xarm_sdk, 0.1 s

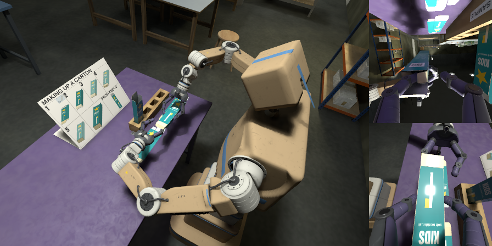R 430 -67 161, 9 64 -76, 99 -2 10, 46, tips 0 -32 146, 0 31 146. L 463 9 156, -1 -100 -8, 100 -1 0, 37, tips 0 27 146, 0 -27 147. Base. Camera 133 579 961, 20 -61 -77, -90 -43 10
right.set_servo_cartesian([430.1, -66.7, 161.3, 172.2, -39.5, 94.0])
right.set_gripper_position(313)
right.move_thumb(0.0, -32.0, 145.9)
right.move_index(0.0, 31.1, 146.4)
left.set_servo_cartesian([462.8, 9.4, 156.5, 176.4, 85.5, 85.7])
left.set_gripper_position(252)
left.move_thumb(0.0, 27.5, 146.2)
left.move_index(0.0, -26.5, 146.6)
base.move(0.0, 0.0, 0.0)

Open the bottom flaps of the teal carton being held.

right.set_servo_cartesian([430.0, -66.5, 161.3, 172.2, -39.5, 94.0])
right.set_gripper_position(213)
right.move_thumb(0.0, -22.3, 143.9)
right.move_index(0.0, 17.7, 143.5)
left.set_servo_cartesian([473.0, 18.1, 157.0, 177.0, 85.4, 86.3])
left.set_gripper_position(255)
left.move_thumb(0.0, 27.7, 146.3)
left.move_index(0.0, -26.8, 146.7)
